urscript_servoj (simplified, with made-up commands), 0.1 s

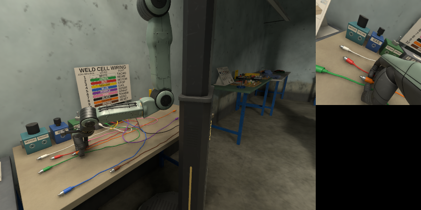R joints -44 -9 99 -35 -75 82, 435 198 -1, 7 12 -99, 86 -51 0, 10, tips 22 35 127, 24 75 130, 8 52 90, -13 48 80. Torso joints 774. Base. Camera -198 664 458, 36 -88 -30, -93 -37 -3
servoj([-0.7683, -0.1643, 1.7362, -0.6036, -1.3020, 1.4364])
rq_move(233)
set_thumb([0.022, 0.035, 0.127])
set_index([0.024, 0.075, 0.130])
set_middle([0.008, 0.052, 0.090])
set_ring([-0.013, 0.048, 0.080])
set_torso([0.774])
set_base([0.000, 0.000, 0.0000])

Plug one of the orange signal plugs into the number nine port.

servoj([-0.7678, -0.1619, 1.7233, -0.6064, -1.2961, 1.4416])
rq_move(236)
set_thumb([0.022, 0.034, 0.128])
set_index([0.024, 0.070, 0.130])
